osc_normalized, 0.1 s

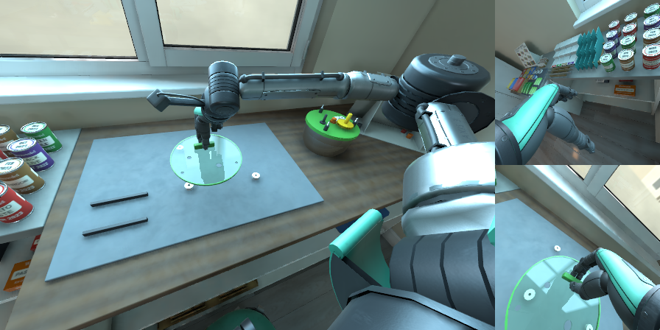R 531 -201 140, 5 2 -100, 97 -24 4, 6, tips 15 35 125, 23 56 125, 7 57 125, -10 43 56, -22 41 51. L 389 428 212, 0 -1 -100, -86 -51 0, 96, tips 15 12 123, 21 -106 124, 4 -106 125, -13 -107 122, -28 -104 102. Base. Head -35 35. Camera 160 -50 450, 54 -47 -70, -56 -82 11

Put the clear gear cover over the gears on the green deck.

[-0.011, -0.148, 0.031, -0.008, 0.011, -0.001, 1.00, 0.000, 0.000, 0.000, 0.000, 0.000, 0.000, 0.000, 0.000, 0.000, 0.000, 0.000, 0.000, 0.000, 0.000, 0.000, 0.000, 0.000, 0.000, 0.000, 0.000, 0.000, -1.00, 0.000, 0.000, 0.000, 0.000, 0.000, 0.000, 0.000, 0.000, 0.000, 0.000, 0.000, 0.000, 0.000, 0.000, 0.000, 0.000, 0.000, 0.000, 0.000, 0.000]
